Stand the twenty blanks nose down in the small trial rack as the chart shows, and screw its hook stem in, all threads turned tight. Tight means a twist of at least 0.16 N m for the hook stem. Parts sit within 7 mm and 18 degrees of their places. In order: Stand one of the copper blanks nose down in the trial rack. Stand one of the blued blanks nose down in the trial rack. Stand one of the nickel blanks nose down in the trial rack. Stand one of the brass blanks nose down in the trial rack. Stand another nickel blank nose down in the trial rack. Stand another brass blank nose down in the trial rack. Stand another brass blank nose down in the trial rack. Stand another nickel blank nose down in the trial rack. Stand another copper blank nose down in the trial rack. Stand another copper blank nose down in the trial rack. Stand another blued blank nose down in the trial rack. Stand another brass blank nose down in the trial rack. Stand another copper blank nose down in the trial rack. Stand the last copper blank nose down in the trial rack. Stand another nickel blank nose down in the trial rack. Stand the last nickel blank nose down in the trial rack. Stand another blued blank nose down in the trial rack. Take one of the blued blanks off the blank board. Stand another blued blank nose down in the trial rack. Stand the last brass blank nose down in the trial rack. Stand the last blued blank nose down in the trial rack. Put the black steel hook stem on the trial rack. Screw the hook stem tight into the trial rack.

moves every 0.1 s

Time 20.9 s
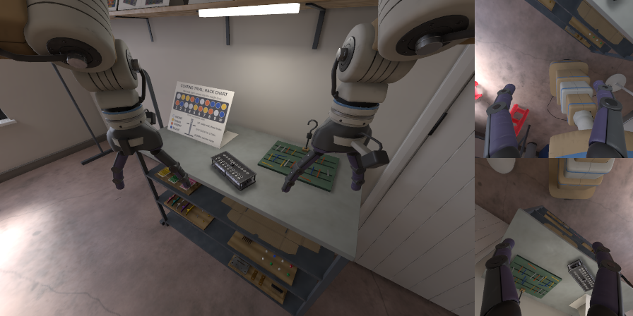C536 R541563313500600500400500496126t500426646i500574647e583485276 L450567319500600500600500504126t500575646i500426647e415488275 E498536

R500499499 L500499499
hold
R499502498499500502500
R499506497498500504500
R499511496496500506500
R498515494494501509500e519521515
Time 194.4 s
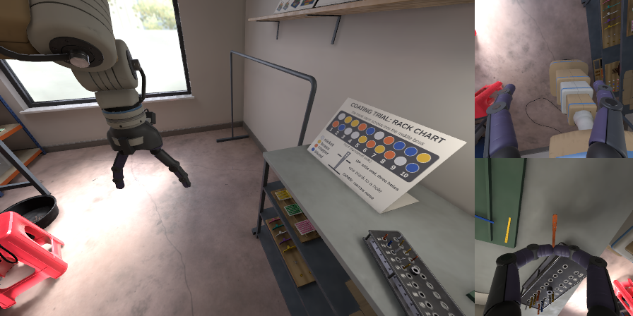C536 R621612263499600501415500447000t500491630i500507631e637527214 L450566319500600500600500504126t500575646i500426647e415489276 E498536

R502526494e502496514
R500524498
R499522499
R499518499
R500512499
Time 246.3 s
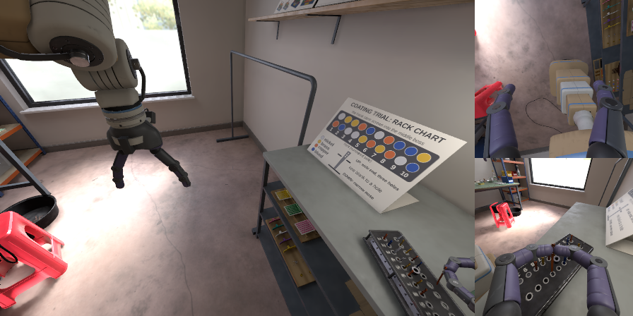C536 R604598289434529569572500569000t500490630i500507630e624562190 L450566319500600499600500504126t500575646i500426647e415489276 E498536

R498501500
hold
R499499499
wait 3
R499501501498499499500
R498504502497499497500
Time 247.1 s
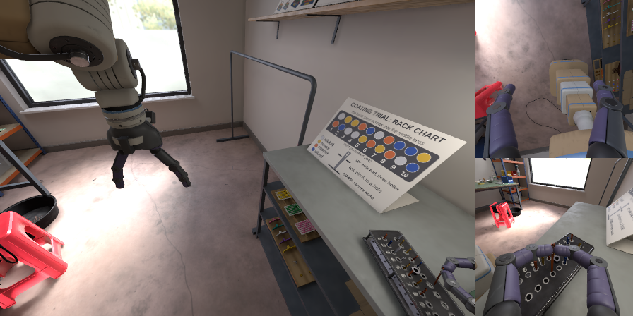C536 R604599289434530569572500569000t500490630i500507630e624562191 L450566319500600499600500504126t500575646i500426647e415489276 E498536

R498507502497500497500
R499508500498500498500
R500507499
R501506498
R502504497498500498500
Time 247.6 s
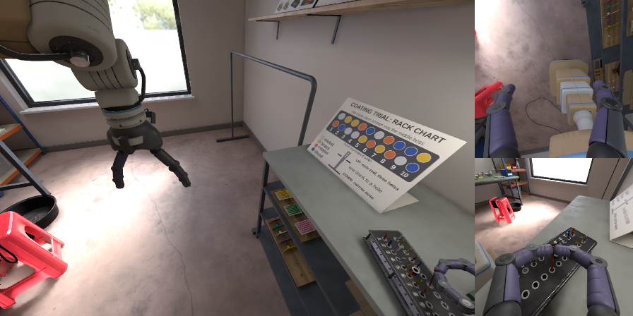C536 R604603290435534567572500570000t500490630i500507630e625562192 L450566319500600499600500504126t500575646i500426647e415489276 E498536

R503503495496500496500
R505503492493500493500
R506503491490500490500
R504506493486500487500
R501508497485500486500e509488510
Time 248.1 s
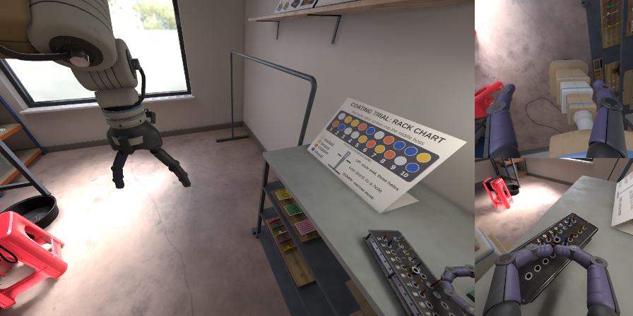C536 R607607286441553561572500570000t500490630i500507630e628555193 L450566319500600500600500504126t500575646i500426647e414489276 E498536

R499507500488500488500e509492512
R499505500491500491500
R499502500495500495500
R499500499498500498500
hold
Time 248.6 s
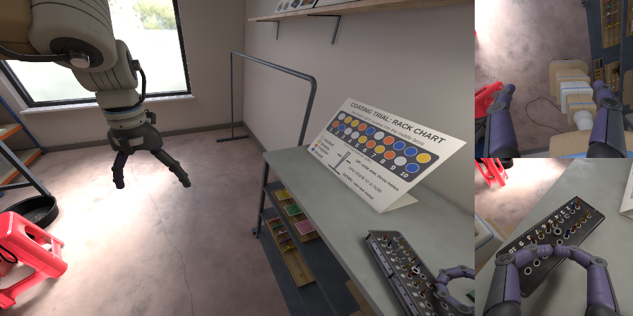C536 R607611286449569552572500570000t500490630i500507630e631553196 L450567319500600499600500504126t500575646i500426647e414489276 E498536

hold
hold
Rt500502499i500496498
Rt500500501i500499500
Rt500498500i500502500
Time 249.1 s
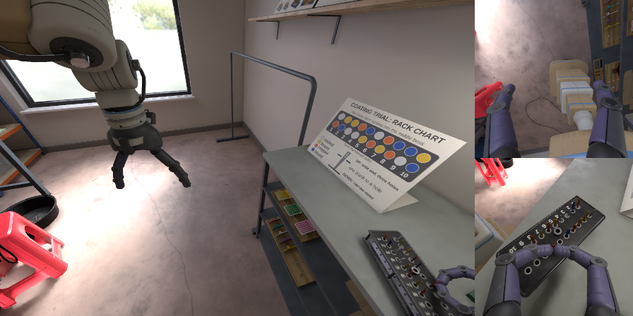C536 R607611286450569552572500570000t500490630i500507630e631553196 L450567319500600499600500504126t500575646i500426647e414489276 E498536

Rt500495500i500505500
Ri500508500
hold
hold
hold
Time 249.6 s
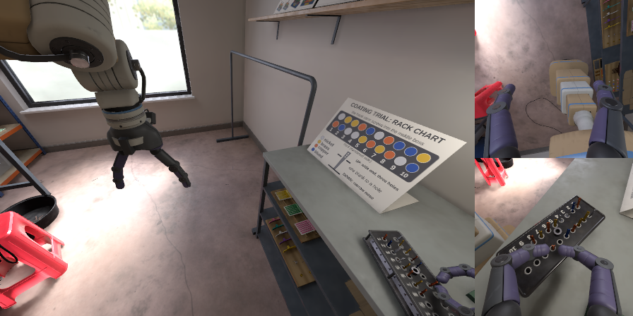C536 R607611286449569552572500570012t500485630i500514630e631553196 L450567319500600499600500504126t500575646i500426647e414489276 E498536

R499497499
R500493499
R505488498500498497500
R513484497499496493500
R526482496499491486500
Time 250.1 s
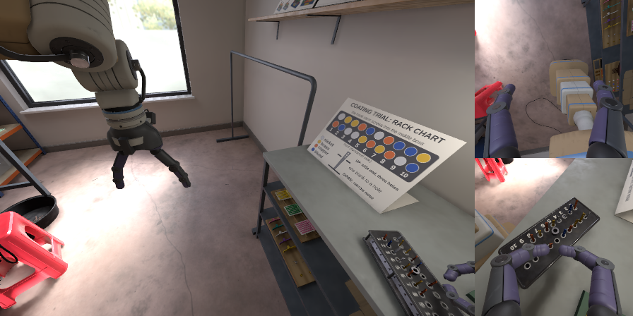C536 R610607286452572550570497571013t500485630i500515630e632550197 L450567319500600499600500504126t500575646i500426647e414489276 E498536

R541481496498486479500
R551485496496481474500e515464528
R557489496494478472500e513457535
R559496497492475471500e510457540
R560504497491474472500e507465543
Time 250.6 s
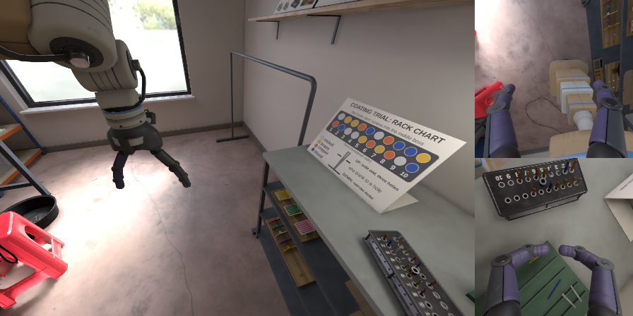C536 R639601284474592531534479592013t500485630i500515630e637531211 L450567319500600500600500504126t500575646i500426647e414489276 E498536

R558512497490474474500e505477544
R558517496488474475500e503484545
R552521496488477478500e502494543
R544523497489480482500e502506537
R531520497492486487500e502512526
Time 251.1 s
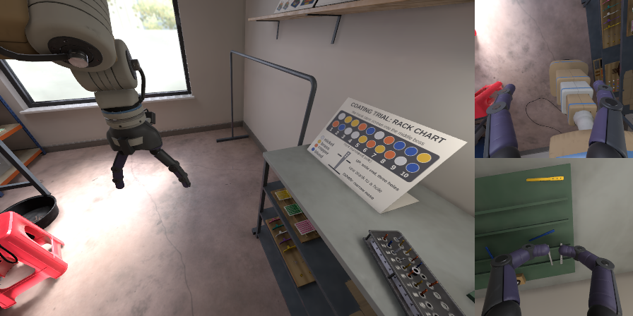C536 R668611282503600507485494599013t500485630i500515630e639524233 L450566319500600500600500504126t500575646i500426647e414489276 E498536

R518514497495492492500e501509515
R508507498498496496500e500504509
R503502498
hold
R499498498500500499500
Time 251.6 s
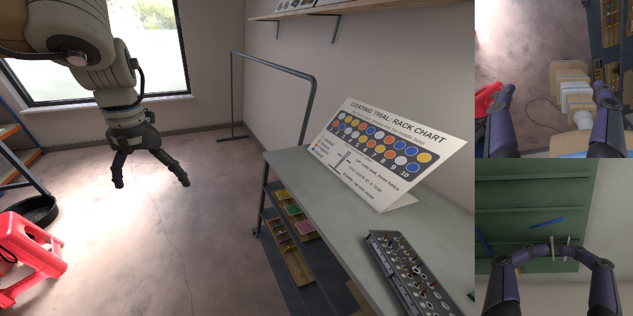C536 R673615282510599503477499597013t500485630i500515630e639526237 L449566319500600500600500504126t500575646i500426647e414489276 E498536

hold
hold
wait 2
R498498497
hold
hold
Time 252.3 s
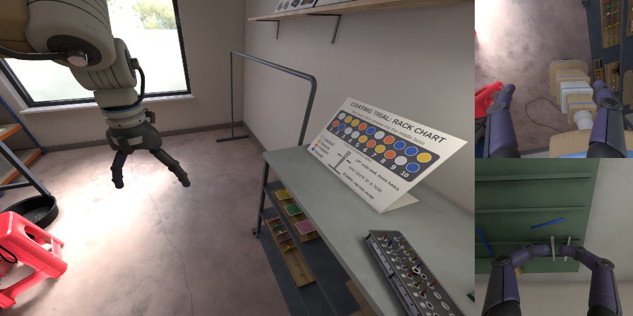C536 R673615281510599503477500597013t500485630i500515630e639526236 L450566319500600499600500504126t500575646i500426647e414489276 E498536

R499499498
hold
R499499498499499500500
R499502498499497503500
R499505498498494506500e500507513
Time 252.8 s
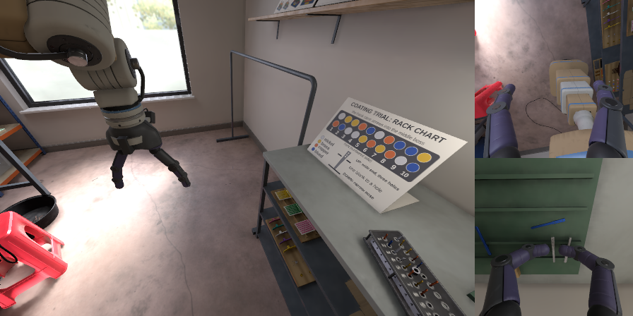C536 R673617281507600502474500597013t500485630i500515630e639527238 L450566319500600500600500504126t500575646i500426647e414489276 E498536

R499509497498493506500e499505517
R499511497498494505500
R498509498499497503500
R498506498500499501500
hold
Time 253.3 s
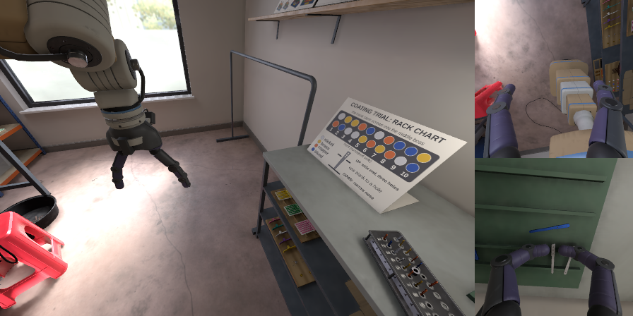C536 R673622281500600499467501594012t500485629i500514630e638530244 L449566319500600500600500504126t500575646i500426647e414489276 E498536

hold
Rt500499501
hold
Rt500505501i500496501
Rt500504501
Rt500504501i500496501
Rt500503500i500495500
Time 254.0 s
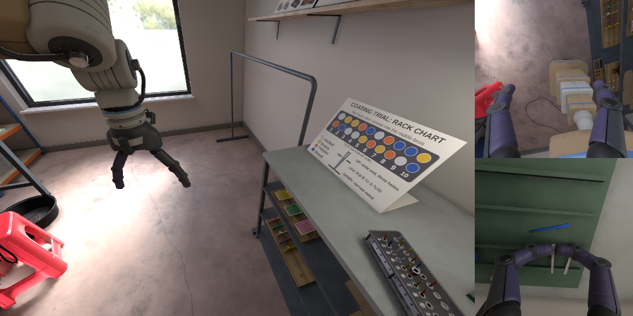C536 R673622281500600500467500594004t500490630i500511630e639530244 L450566319500600499600500504126t500575646i500426647e414489276 E498536

Rt500503500
Rt500503500i500495500
Rt500499500i500499500
Rt500500499i500497498
Rt500503497i500494496
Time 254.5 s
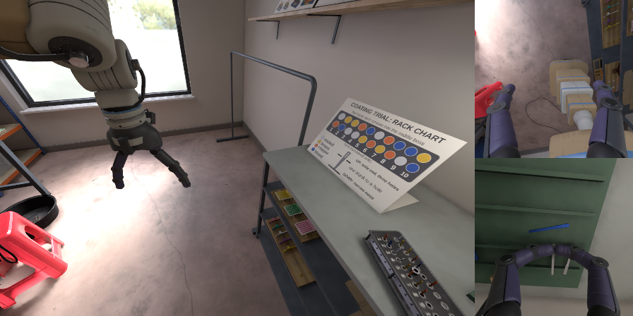C536 R673622281500600500467500594000t500491629i500508630e639530244 L450566319500600499600500504126t500575646i500426647e414489276 E498536

Ri500493496
Rt500504498
R499497497
R498494497
R498489497501501501500
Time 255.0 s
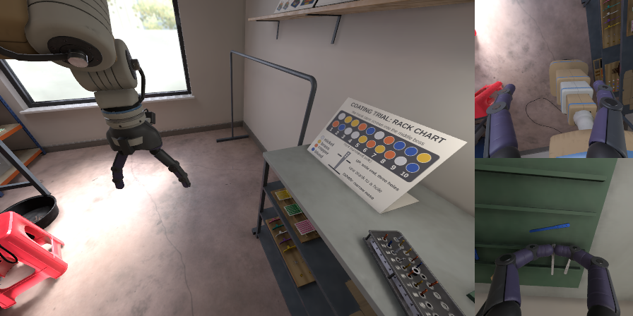C536 R673621281500600500467500594000t500491629i500508630e638530244 L450566319500600499600500504126t500575646i500426647e414489276 E498536

R496484498502503502500
R492479499506507505500e501494487
R488476499510512508500e501489479
R482476499513516512500e500486472
R476476499515520516500e498485465
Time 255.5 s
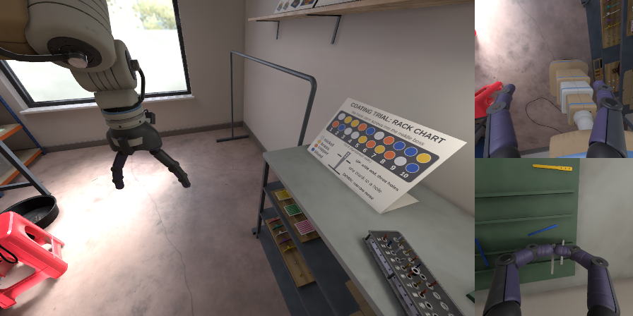C536 R669612282490599514484485598000t500491629i500508630e639525234 L449567319500600499600500504126t500575646i500426647e414489276 E498536

R469476500516522520500e497492459
R464477501516522522500e495499455
R459478503515521525500e494507454
R455481504514520526500e493518456
R451483506513519529500
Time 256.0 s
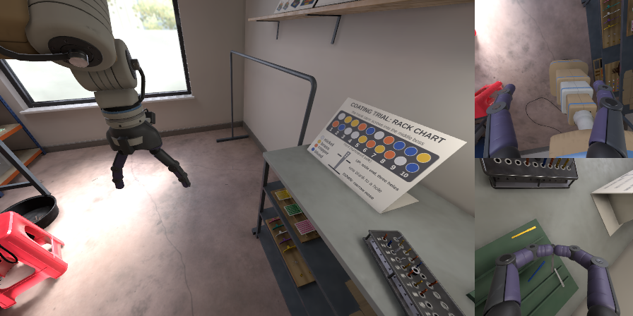C536 R649600284465581548534463587000t500491630i500507630e636525209 L450567319500600499600500504126t500575646i500426647e414489276 E498536

R449486506512518530500
R447489506511516531500
R446491507510514531500
R446495507509512532500
R449498507509509531500
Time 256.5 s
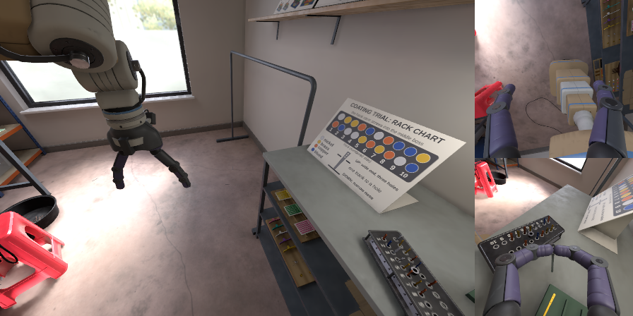C536 R621595289447544572573481565000t500491630i500507630e628546190 L450567319500600499600500504126t500575646i500426647e414489277 E498536

R457503507507507526500
R467507507505505520500
R479507505503502512500
R491506502
R497503501
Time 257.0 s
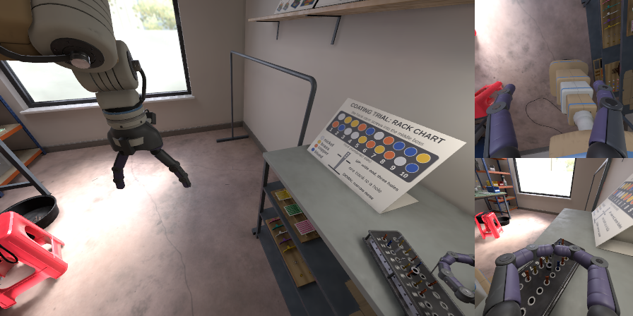C536 R606598293442521579581500559000t500491630i500507630e622561187 L450567319500600499600500504126t500575646i500426647e414489277 E498536

R499501500500500500500
hold
R499499499
hold
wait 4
R500499500t500505497i500493497
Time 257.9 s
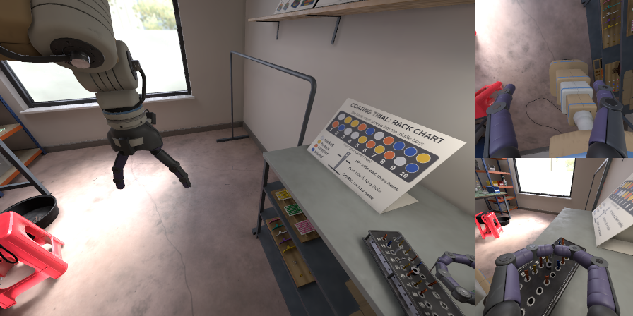C536 R605599293442521579581500559000t500491630i500507630e622562187 L450567319500600499600500504126t500575646i500426647e414489277 E498536

hold
hold
R498501500499501499500
R497503501
R497506501499500499500
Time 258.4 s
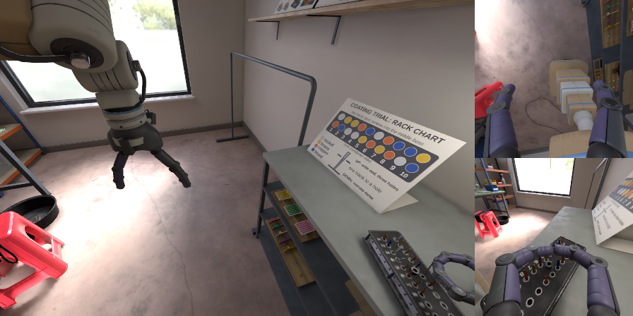C536 R605600294443522579581500558000t500491630i500507630e622562187 L450567319500600499600500504126t500575646i500426647e414489277 E498536

R499508500499500499500
R500507499499500499500
R500506498
R500506497
R501505496
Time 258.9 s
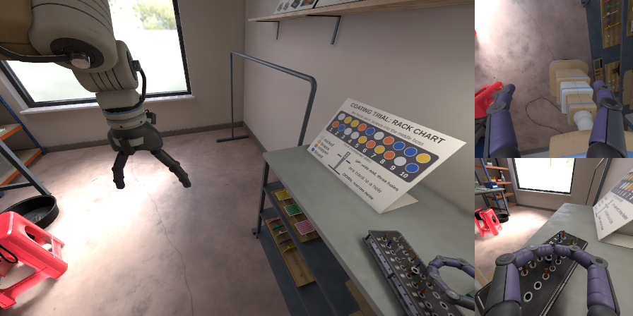C536 R605605293443524579581500558000t500491630i500507630e623563189 L450567319500600499600500504126t500575646i500426647e414489277 E498536

R503505494
R504505493
R502504495
R500503498
hold
